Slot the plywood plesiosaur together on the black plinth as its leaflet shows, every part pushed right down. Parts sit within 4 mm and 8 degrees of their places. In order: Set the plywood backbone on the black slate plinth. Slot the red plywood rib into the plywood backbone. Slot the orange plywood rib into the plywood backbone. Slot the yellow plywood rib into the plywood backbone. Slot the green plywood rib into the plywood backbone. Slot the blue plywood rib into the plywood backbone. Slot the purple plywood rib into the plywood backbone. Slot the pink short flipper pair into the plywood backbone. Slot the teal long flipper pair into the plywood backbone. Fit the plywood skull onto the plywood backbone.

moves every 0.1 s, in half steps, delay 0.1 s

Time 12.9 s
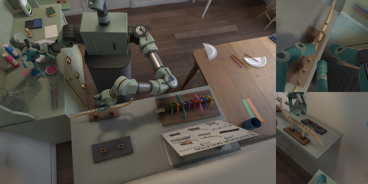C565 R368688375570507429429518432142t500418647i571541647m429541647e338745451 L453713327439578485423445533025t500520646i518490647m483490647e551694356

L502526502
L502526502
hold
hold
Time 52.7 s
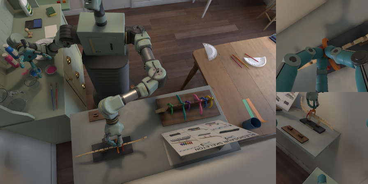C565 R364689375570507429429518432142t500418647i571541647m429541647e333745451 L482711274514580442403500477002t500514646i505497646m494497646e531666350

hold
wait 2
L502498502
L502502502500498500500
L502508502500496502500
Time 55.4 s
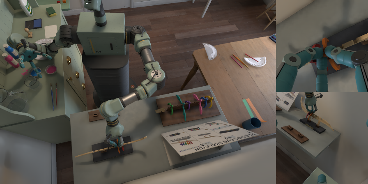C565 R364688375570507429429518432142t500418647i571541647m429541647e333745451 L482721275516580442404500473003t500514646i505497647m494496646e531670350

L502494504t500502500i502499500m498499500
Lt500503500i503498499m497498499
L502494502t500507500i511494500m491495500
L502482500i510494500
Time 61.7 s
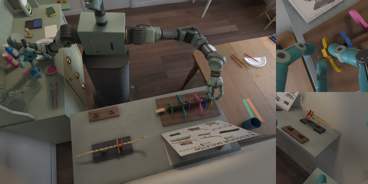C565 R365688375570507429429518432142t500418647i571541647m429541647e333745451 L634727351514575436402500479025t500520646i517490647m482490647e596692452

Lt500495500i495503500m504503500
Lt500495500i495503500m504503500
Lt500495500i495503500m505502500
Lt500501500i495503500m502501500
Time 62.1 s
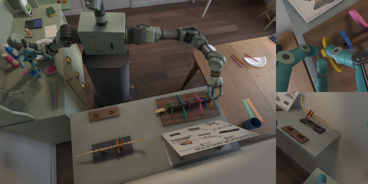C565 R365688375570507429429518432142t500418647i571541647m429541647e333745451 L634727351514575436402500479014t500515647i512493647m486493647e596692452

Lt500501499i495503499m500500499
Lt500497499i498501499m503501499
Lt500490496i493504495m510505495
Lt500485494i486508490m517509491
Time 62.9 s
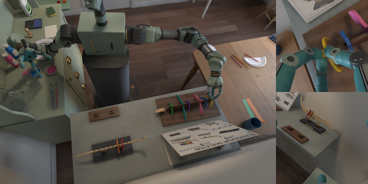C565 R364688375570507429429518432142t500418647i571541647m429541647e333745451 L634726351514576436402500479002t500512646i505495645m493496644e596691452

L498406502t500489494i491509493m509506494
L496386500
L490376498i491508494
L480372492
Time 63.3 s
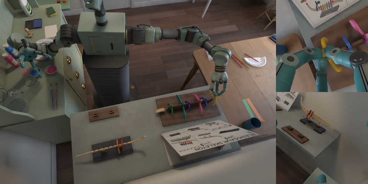C565 R365688375570507429429518432142t500418647i571541647m429541647e333745451 L634711351514575436402500479002t500512647i505495645m493495644e597688449

L466376486t500487493i490509492m511507493
L448386477t500486493i488511491m513508492
L430400467t500484491i486512489m514509490
L411422459t500489494i492508494m509506494
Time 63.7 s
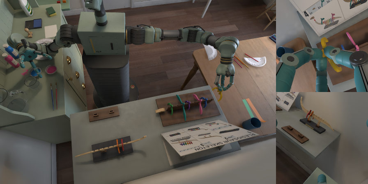C565 R365688375570507429429518432142t500418647i571541647m429541647e333745451 L629689349514576436402500479002t500512646i505495645m494496644e598681441

L399442453
L391464448
L387478446t500488494
L385490446502500502500e493474452
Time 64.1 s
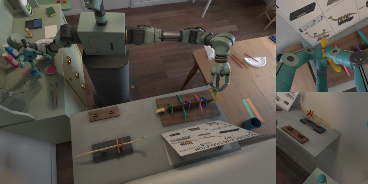C565 R364688375570507429429518432142t500418647i571541647m429541647e333745451 L609677339514576436402500479002t500513646i505496645m494496644e597676430

L385494446e491468448
L385496444
L383496444500500500500
L383496444
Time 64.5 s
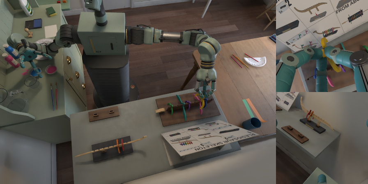C565 R364688375570507429429518432142t500418647i571541647m429541647e333745451 L588677328514576437402500478002t500513646i505496645m494495644e595670420

L383496446
L385496446500500500500i493509495
L385496446
L387498446502500502500
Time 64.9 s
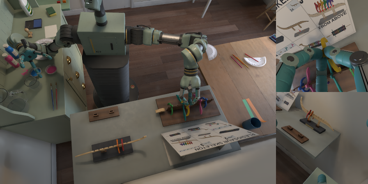C565 R364688375570507429429518432142t500418647i571541647m429541647e333745451 L567676318514576437402500478002t500513646i506496645m494495644e590664405

L385498446
L385496446
L385496446500498500500
L387498446
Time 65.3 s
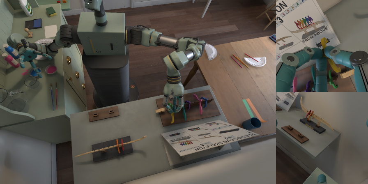C565 R364688375570507429429518432142t500418647i571541647m429541647e333745451 L548676309514577438402500478002t500513647i506496645m494495644e583659393

L387496444
L387496446
L387496446
L387498446500500500500
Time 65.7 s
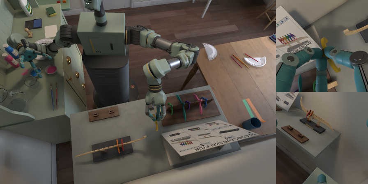C565 R364688375570507429429518432142t500418647i571541647m429541647e333745451 L525676297515577438403500477002t500513647i506496645m494495644e565653374

L387498446
L387496446
L387498446
L391502446500500502500
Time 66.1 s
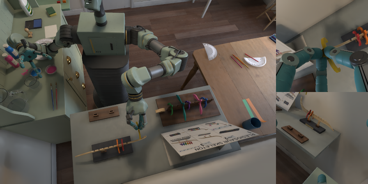C565 R364688375570507429429518432142t500418647i571541647m429541647e333745451 L506676288515578439403500477002t500513647i506496645m494495644e552650364

L395512451
L407528455i494509495
L419548463t500486493i492510494m511507492e414520465
L440566471t500488493i494508495m509506493
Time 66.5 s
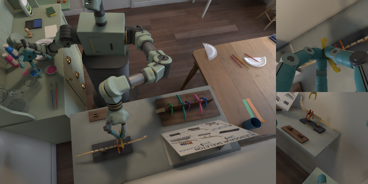C565 R364689375570507429429518432142t500418647i571541647m429541647e333745451 L484680277514578439403500477002t500513647i506496645m494495644e528651354

L458576481t500487493i493509495m510507493
L476582490500500500500i494508495m509506494
L488584496
L496584500e498540488
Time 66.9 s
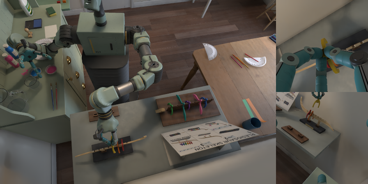C565 R364688375570507429429518432142t500418647i571541647m429541647e333745451 L476694273515578439403500476002t500512646i506496646m494495644e524659350

L500578502e504536492
L502566504
L504550504
L502528502
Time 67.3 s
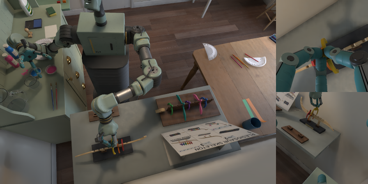C565 R364688375570507429429518432142t500418647i571541647m429541647e333745451 L476707273515578439403500476002t500512646i506496646m494495644e525663350

L502510502
hold
hold
hold
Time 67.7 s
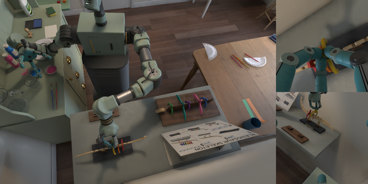C565 R364688375570507429429518432142t500418647i571541647m429541647e333745451 L476711273515578439403500477002t500512646i506496646m494495644e525666349

hold
hold
L506498504
hold
L506498504i493508496m508508494
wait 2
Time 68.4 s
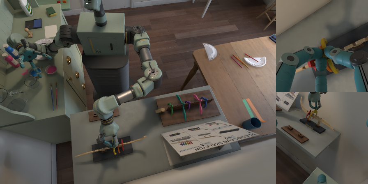C565 R364688375570507429429518432142t500418647i571541647m429541647e333745451 L476711273515578439403500477002t500512646i506496646m494495644e526666349

hold
L502498504498498502500
L500502506494496504500
L498506508490492508500e502498500
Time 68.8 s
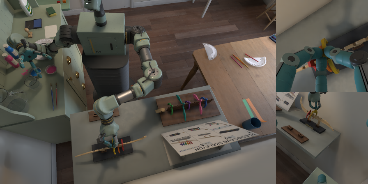C565 R364688375570507429429518432142t500418647i571541647m429541647e333745451 L476711273514578439403499476002t500513646i506496646m494495644e526666349

L498508508490492508500e506500502
L500508506e500500500
L500512506
L502512504
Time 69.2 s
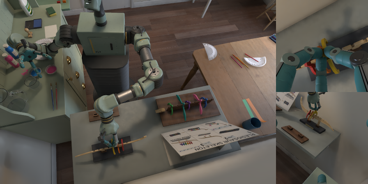C565 R364689375570507429429518432142t500418647i571541647m429541647e333745451 L476714274514575436404494472002t500513646i506496646m494495644e527666350

L502512504
L502510502
L502510502
L502510502498500500500e494500498
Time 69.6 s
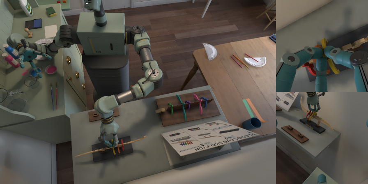C565 R364688375570507429429518432142t500418647i571541647m429541647e333745451 L476716274514575436404494472002t500513646i506496646m494495644e527667349

L502510502
L502510504
L502512504
L502512504e494502498
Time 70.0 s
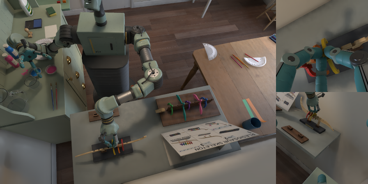C565 R364688375570507429429518432142t500418647i571541647m429541647e333745451 L475718274514575435404494472002t500513646i506496646m494495644e527667349

L502510502
L502508502
L502506502
hold
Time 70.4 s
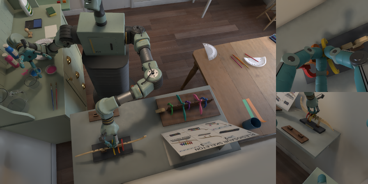C565 R364689375570507429429518432142t500418647i571541647m429541647e333745451 L475721274514575435404494472002t500513646i506496646m494495644e527668349

hold
hold
L502496506t500491496i496505497m506505496
L502492506t500498499i499501499m501501499
L502492506t500501500i501500500m499500500
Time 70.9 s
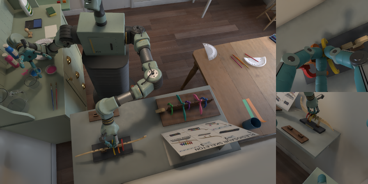C565 R364688375570507429429518432142t500418647i571541647m429541647e333745451 L475721274514575435404494472002t500513647i506496646m494495644e527668349

Lt500502500i502499500m498499500
Lt500503500i503499500m497499500
L502494502t500505499i506497500m495497500
L502482500t500506499i510495500m492496501
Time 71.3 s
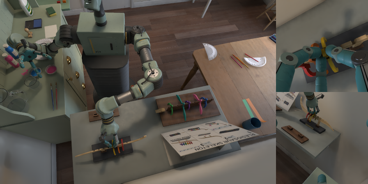C565 R364688375570507429429518432142t500418647i571541647m429541647e333745451 L475721274514575435404494472008t500516647i508495646m492494644e527668349

L506464502t500503500i508496500m493497502
L520444512m495498502
L542434529m497499501
L569448549502502500500
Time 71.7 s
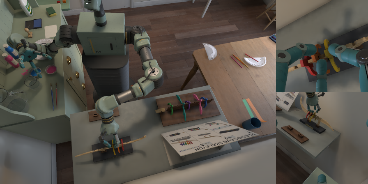C565 R364689375570507429429518432142t500418647i571541647m429541647e333745451 L477714275514575435404494472023t500520647i517490646m484490646e530662351

L593474565
L605494573502502498500
L607498575502502498500
L605498577502502498500
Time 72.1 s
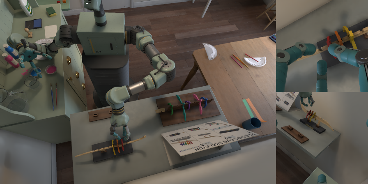C565 R364688375570507429429518432142t500418647i571541647m429541647e333745451 L493709286514575436404495474024t500520647i518490646m483490646e549659360

L605498577504502498500
L607500577504502498500
L607498575
L607498575502502498500
